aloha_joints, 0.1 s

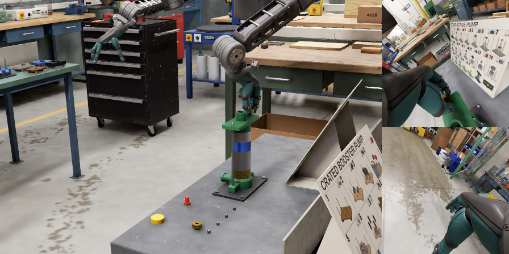R joints 68 44 -80 99 -138 66 -119, 612 -173 291, 0 0 -100, 100 0 0, 96, tips 15 -12 123, 21 106 124, 4 106 125, -13 107 122. L joints 48 96 -79 89 -64 91 29, 249 589 239, 0 0 -100, 72 69 0, 18, tips 17 -29 125, 24 -62 125, 6 -62 125, -10 -40 59. Torso joints 470. Base. Camera 768 2034 663, -21 -93 -30, -97 23 -2
[0.839, 1.681, -1.386, 1.547, -1.116, 1.584, 0.509, 0.19, 0.017, -0.029, 0.125, 0.024, -0.062, 0.125, 0.006, -0.062, 0.125, -0.010, -0.040, 0.059, 1.185, 0.775, -1.395, 1.729, -2.413, 1.161, -2.071, 1.00, 0.015, -0.012, 0.123, 0.021, 0.106, 0.124, 0.004, 0.106, 0.125, -0.013, 0.107, 0.122, 0.470, 0.000, 0.000, 0.000]

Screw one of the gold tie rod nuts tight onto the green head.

[0.824, 1.656, -1.340, 1.661, -1.377, 1.674, 0.259, 0.03, 0.015, -0.045, 0.120, 0.022, -0.056, 0.123, 0.006, -0.056, 0.122, -0.010, -0.041, 0.058, 1.185, 0.776, -1.395, 1.728, -2.412, 1.160, -2.072, 1.00, 0.015, -0.012, 0.123, 0.021, 0.106, 0.124, 0.004, 0.106, 0.125, -0.013, 0.107, 0.122, 0.470, 0.000, 0.000, 0.000]
